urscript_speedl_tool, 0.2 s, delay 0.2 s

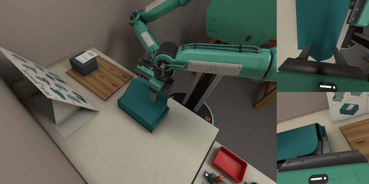R 9 540 477, -61 41 -68, -73 6 68, 2. L 117 475 388, 5 100 7, 65 -9 76, 69. Base. Camera 626, 5 77 64, 100 -6 0

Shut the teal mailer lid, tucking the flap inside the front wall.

speedl(in_tool([0.000, -0.002, 0.000, 0.00, 0.00, 0.00]), a=5) # right
rq_move(255) # right
speedl(in_tool([-0.002, 0.000, 0.000, 0.00, 0.00, 0.00]), a=5) # left
rq_move(95) # left
set_base([0.000, 0.000, 0.00])
